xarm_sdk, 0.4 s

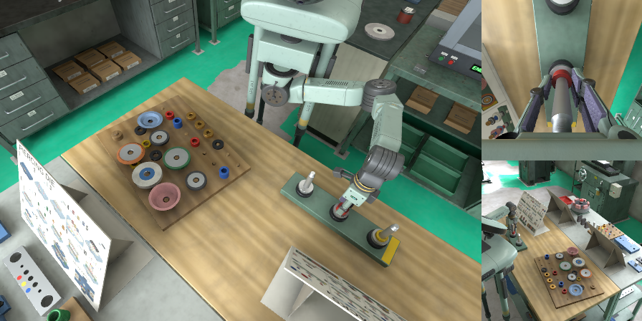R 601 347 91, 0 0 -100, -95 31 0, 35. Base. Camera 1059 138 835, -54 -17 -82, -37 93 5
arm.set_servo_cartesian([601.0, 346.8, 91.1, -179.9, -0.1, -108.1])
arm.set_gripper_position(245)
base.move(0.0, 0.0, 0.0)

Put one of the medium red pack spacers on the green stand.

arm.set_gripper_position(338)
base.move(-0.1, -0.1, 0.0)
